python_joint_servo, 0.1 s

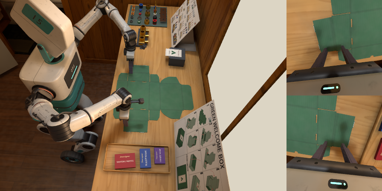R joints 125 36 -124 100 -61 72 47, 465 -169 35, 0 7 -100, 7 -99 -7, 60. L joints 126 49 -122 108 -67 76 54, 435 229 35, 1 -8 -100, 7 -99 8, 60. Torso joints 246. Base. Camera 595 -702 1029, -4 58 -81, 99 11 2
right.servo_j([2.176, 0.620, -2.157, 1.737, -1.067, 1.255, 0.828])
right.gripper.move(0.060)
left.servo_j([2.199, 0.862, -2.137, 1.888, -1.168, 1.333, 0.943])
left.gripper.move(0.060)
torso.move(0.246)
base.move(0.000, 0.000, 0.000)

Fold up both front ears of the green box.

right.servo_j([2.200, 0.615, -2.146, 1.841, -1.069, 1.227, 0.926])
left.servo_j([2.214, 0.853, -2.123, 1.985, -1.167, 1.312, 1.044])
